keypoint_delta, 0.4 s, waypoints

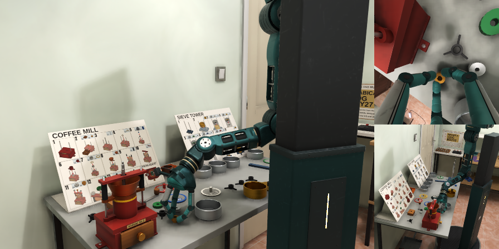R -50 454 869, -24 95 -19, 75 31 58, 17, tips 0 -10 148, 17 10 152, -18 10 152. Base. Camera 481, 0 18 98, 100 2 0

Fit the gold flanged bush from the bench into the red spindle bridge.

R500450500511505509489495491t500500500i490494495m510494495 B500500499
